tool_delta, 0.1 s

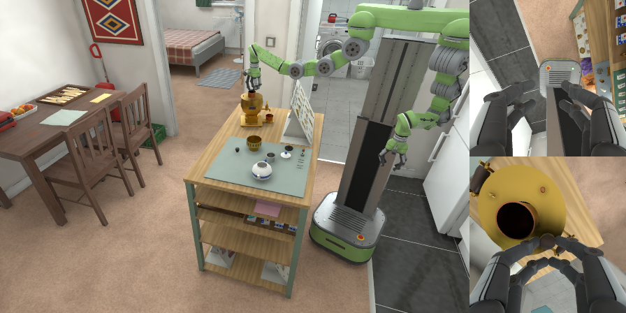R 116 712 1771, 0 100 0, -63 0 77, 21, tips 18 -18 147, 18 19 147, -18 8 143, -18 -6 143. L 776 858 1108, 0 100 0, -79 0 62, 40, tips 18 28 146, 18 -28 146, -18 -28 146, -18 28 146. Base. Camera 1794, -1 58 81, 100 2 0

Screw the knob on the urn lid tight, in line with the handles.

R501502501501500489501t500499500i500501500m500501500r500499500 L500500500500500500499t500500500i500500500m500500500r500500500 B500500500
